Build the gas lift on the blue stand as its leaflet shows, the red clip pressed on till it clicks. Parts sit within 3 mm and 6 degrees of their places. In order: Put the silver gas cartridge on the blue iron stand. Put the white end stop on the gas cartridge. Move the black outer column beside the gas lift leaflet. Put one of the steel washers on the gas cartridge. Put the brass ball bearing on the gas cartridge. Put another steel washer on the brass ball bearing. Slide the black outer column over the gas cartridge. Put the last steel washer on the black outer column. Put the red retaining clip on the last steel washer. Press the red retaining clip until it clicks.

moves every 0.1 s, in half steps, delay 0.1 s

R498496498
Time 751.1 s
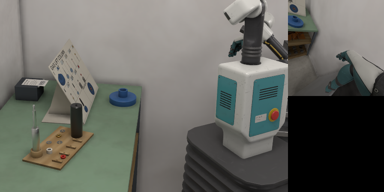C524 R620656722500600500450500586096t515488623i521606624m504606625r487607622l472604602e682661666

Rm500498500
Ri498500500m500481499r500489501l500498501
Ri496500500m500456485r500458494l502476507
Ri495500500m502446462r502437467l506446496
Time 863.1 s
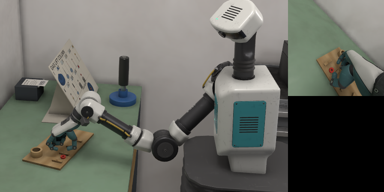C524 R433714593500600500401500489018t517524607i517570608m506544574r490540566l478539559e528696582

R502532500
R502528500
R502522498
hold
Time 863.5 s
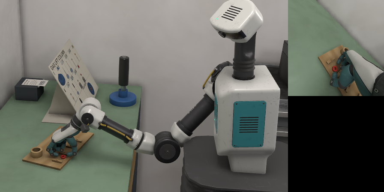C524 R433721593500600500401500489018t517524607i517570608m506544574r490540566l478539559e530698582

R502502498
hold
Rt501505500i501495500
hold
Ri501495500
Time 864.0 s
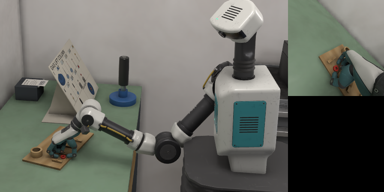C524 R433722593500600500401500489014t517527607i517567608m506544574r490540566l478539559e531698582

Ri500495500
Rt500501500i500495500
Rt500502500i500495501
Rt500503500i501495501
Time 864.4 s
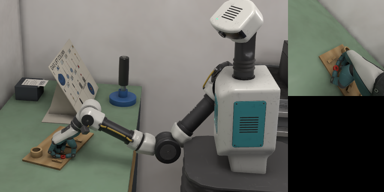C524 R433722593500600500401500489008t518529607i518562608m506544574r490540566l478539559e531698582

Rt500500499i500499499
Rt500503498i500498498m500500498r500500499l501500499
Rt501505497i501496497m500500497r500500497l501500497
Rm500500497
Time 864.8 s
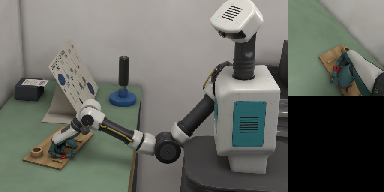C524 R433722593500600500401500489007t518531606i518560607m506544573r490540565l479539559e531698582

Rt500506498i501493497m500500497r500500497l501500497
Rm500500497r500500497
Rm500500497l500500498
Rm500500497r500500497l500500498
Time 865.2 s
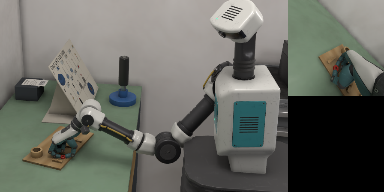C524 R433722593500600500401500489006t518532606i518561608m506544569r490540561l479539555e531698582

R500496498
R500486498m500500497r500501497l500501498
R502472498
R503462505
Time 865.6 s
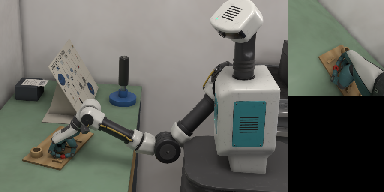C524 R433721593500600500401500489006t518532606i518561608m506544565r490541558l479540553e530698582

R507460516500502500500t500505498m500501498r500501499l500501499
R513454537500504498500
R519448559500504498500
R523446580500504498500r499501499l500501499
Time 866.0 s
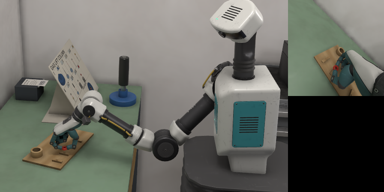C524 R435713598500600500400500491006t518532606i518561608m506545563r490542557l478541552e529697585

R527448593500506498500
R530448598500506498500
R531450600500506498500
R531450600500506498500
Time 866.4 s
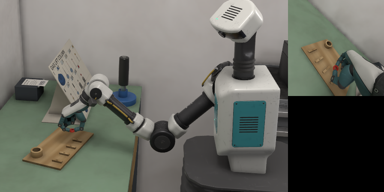C524 R440703617501600500400501495006t518532606i518561608m506545563r490542556l478542551e528696600

R531450602501506496500
R531452600501506496500
R533452602500506498500
R534454598500506498500
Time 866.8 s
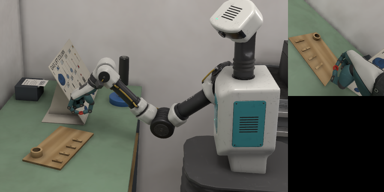C524 R446694637504600500400504499006t518532606i518561608m506545563r490542556l478542551e529693620

R534452598500506498500
R532452598500506498500
R533452600500506498500
R534452598500506498500
